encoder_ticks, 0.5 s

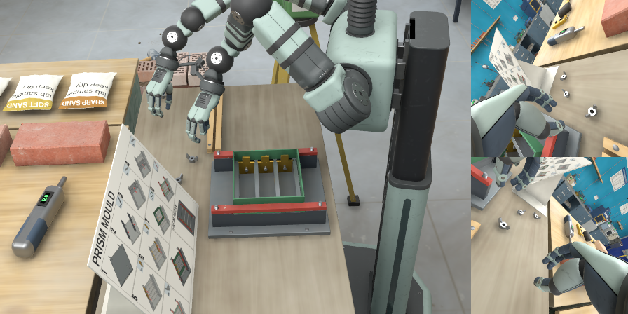R joints 117 9 41 76 8 -28 -69, 579 11 93, 2 0 -100, 34 94 1, 26, tips 13 20 105, 20 59 105, 5 58 106, -8 34 56. L joints 138 -8 44 111 68 -26 76, 439 129 110, 0 -1 -100, -33 -94 1, 26, tips 13 -20 104, 20 -59 105, 5 -59 105, -8 -33 56. Torso joints 721. Base. Camera 23 1360 1065, 20 -75 -63, -98 -22 -5
3381,2151,2513,2916,2141,1728,1268,26,13,20,105,20,59,105,5,58,106,-8,34,56,3616,1961,2550,3314,2827,1752,2918,26,13,-20,104,20,-59,105,5,-59,105,-8,-33,56,721,0,0,2048

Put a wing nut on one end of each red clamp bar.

3386,2086,2546,3043,2149,1866,1319,26,13,20,105,20,59,105,5,58,106,-8,33,55,3521,2005,2351,3069,2823,1709,2775,27,13,-20,104,20,-59,105,5,-59,105,-8,-33,55,721,0,0,2048
